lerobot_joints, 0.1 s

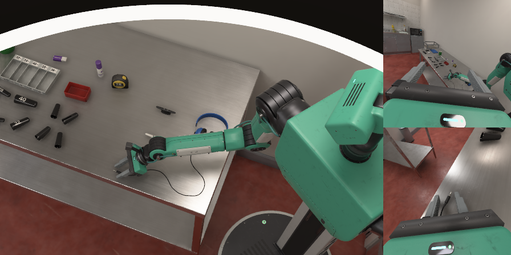R joints -11 12 29 87 -153 33 -15, 479 -579 15, 72 -28 -63, -36 -93 1, 38. L joints 65 37 -44 101 126 -56 138, 577 39 633, -5 -99 -13, -100 5 2, 110. Torso joints 889. Camera 733 225 1750, -30 -41 -86, -83 55 3
{"right_j1.pos": -11.1, "right_j2.pos": 11.7, "right_j3.pos": 28.7, "right_j4.pos": 86.7, "right_j5.pos": -152.9, "right_j6.pos": 32.9, "right_j7.pos": -15.0, "right_grip.pos": 35, "left_j1.pos": 64.6, "left_j2.pos": 36.8, "left_j3.pos": -44.1, "left_j4.pos": 101.2, "left_j5.pos": 125.7, "left_j6.pos": -55.8, "left_j7.pos": 138.4, "left_grip.pos": 100, "t1.pos": 889.1}

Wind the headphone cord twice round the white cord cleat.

{"right_j1.pos": -10.5, "right_j2.pos": 11.6, "right_j3.pos": 28.6, "right_j4.pos": 85.8, "right_j5.pos": -153.6, "right_j6.pos": 32.9, "right_j7.pos": -15.0, "right_grip.pos": 35, "left_j1.pos": 64.7, "left_j2.pos": 36.6, "left_j3.pos": -44.2, "left_j4.pos": 100.9, "left_j5.pos": 125.7, "left_j6.pos": -55.9, "left_j7.pos": 138.5, "left_grip.pos": 100, "t1.pos": 888.5}
